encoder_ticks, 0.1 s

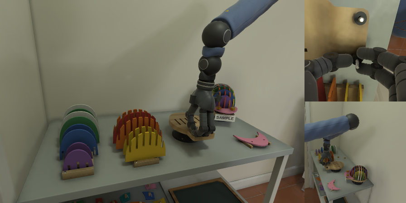R joints 108 10 -123 119 -52 1 20, 571 80 880, 1 7 -100, -100 9 0, 5, tips 0 -16 158, 15 12 160, -15 12 160. Torso joints 715. Camera 59 504 1216, 86 -39 -32, -40 -92 5
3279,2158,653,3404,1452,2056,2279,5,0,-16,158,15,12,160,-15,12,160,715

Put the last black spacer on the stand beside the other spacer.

3277,2158,652,3404,1453,2053,2278,3,0,-16,158,15,12,160,-15,12,160,715
